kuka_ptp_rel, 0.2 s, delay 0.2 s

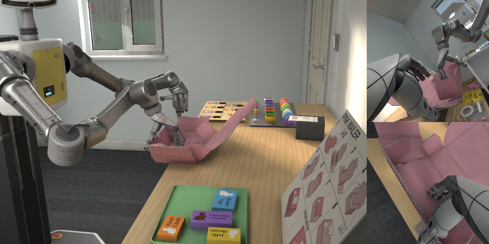R joints 48 35 -52 116 44 -92 49, 582 -68 870, -19 -10 -98, 89 41 -22, 104, tips 9 -11 133, 25 112 135, 6 110 134, -11 113 131. L joints 23 51 -17 106 122 -49 -60, 597 176 932, 20 -69 -69, -19 67 -72, 76, tips 11 -4 134, 24 -97 136, 6 -96 136, -11 -97 131. Torso joints 693. Base. Camera 924 -1341 1347, -19 94 -28, 98 19 -3

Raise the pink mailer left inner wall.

R: PTP_REL {A1 -0.05, A2 -0.01, A3 -0.04, A4 -0.03, A5 -0.06, A6 0.06, A7 -0.02}
L: PTP_REL {A1 3.38, A2 0.60, A3 -3.71, A4 3.40, A5 -3.69, A6 4.61, A7 6.09}
L: GRIP(74.2)
